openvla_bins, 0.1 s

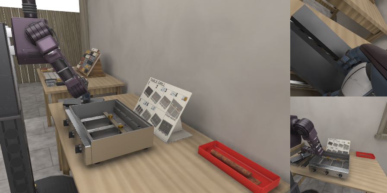R -449 45 1457, -3 95 30, -8 -30 95, 53, tips 13 7 105, 18 73 105, 3 73 106, -11 73 102, -23 68 92. Base. Camera 537, 3 -95 -31

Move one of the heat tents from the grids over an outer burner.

128 126 127 128 128 128 120 128 128 128 128 128 128 128 128 128 128 128 128 128 128 128 128 128 128
